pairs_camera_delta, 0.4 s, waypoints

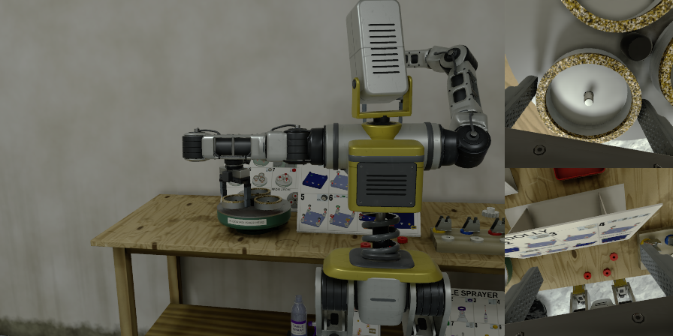R 455 -167 1708, 3 98 22, 99 1 -17, 110. L -60 116 1745, 3 98 21, 71 13 -69, 110. Base. Camera 594, -3 -98 -21

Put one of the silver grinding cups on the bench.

L: position x=+0 y=+2 z=+1 rotation rx=+0.1 ry=+0.0 rz=+0.0 grip=-40
